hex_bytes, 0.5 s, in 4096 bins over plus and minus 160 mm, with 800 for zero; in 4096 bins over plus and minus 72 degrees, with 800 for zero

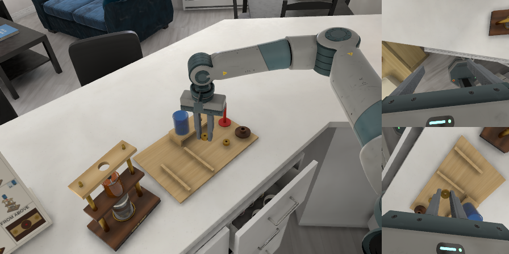R -2 698 671, 0 100 0, -96 0 29, 26. L -373 552 85, 0 100 0, 54 0 84, 128. Base. Camera 829, -5 70 71, 100 7 0

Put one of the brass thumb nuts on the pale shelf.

AA7A8E4707FE8005B7DF78037FB802800800800000800800800
